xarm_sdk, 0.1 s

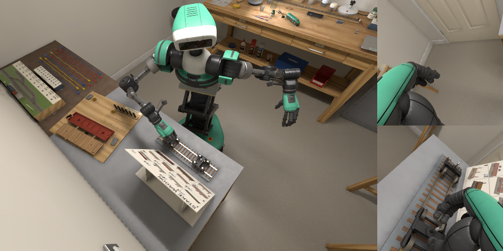R 494 -20 921, 1 2 -100, 33 94 3, 30, tips 15 24 124, 24 70 125, 7 69 125, -10 40 66, -21 39 59. L 240 539 1029, 0 0 -100, -90 -43 1, 96, tips 15 12 123, 21 -106 124, 4 -106 125, -13 -107 122, -28 -104 102. Base. Camera 927 305 1826, -50 -23 -84, -34 94 -5
right.set_servo_cartesian([494.2, -20.1, 921.1, 178.5, 0.1, 160.7])
right.set_gripper_position(264)
right.move_thumb(14.8, 24.5, 124.4)
right.move_index(23.6, 69.6, 125.0)
right.move_middle(6.6, 68.9, 125.2)
right.move_ring(-10.2, 40.4, 65.8)
right.move_little(-21.5, 38.8, 59.1)
left.set_servo_cartesian([239.8, 539.1, 1029.0, 179.7, -0.1, -64.5])
left.set_gripper_position(850)
left.move_thumb(15.1, 12.0, 123.1)
left.move_index(21.1, -105.7, 124.2)
left.move_middle(4.0, -106.2, 125.3)
left.move_ring(-12.5, -106.9, 121.5)
left.move_little(-28.1, -104.4, 102.2)
base.move(0.0, 0.0, 0.0)

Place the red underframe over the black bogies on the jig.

right.set_servo_cartesian([494.3, -20.1, 941.8, 178.6, 0.0, 160.7])
right.set_gripper_position(266)
right.move_thumb(15.0, 25.0, 124.4)
right.move_index(23.5, 69.2, 125.0)
right.move_middle(6.6, 68.2, 125.2)
right.move_ring(-10.3, 40.4, 66.1)
right.move_little(-21.2, 38.9, 59.2)
left.set_servo_cartesian([239.8, 539.2, 1029.0, 179.7, -0.1, -64.5])
base.move(0.1, -0.2, 0.0)
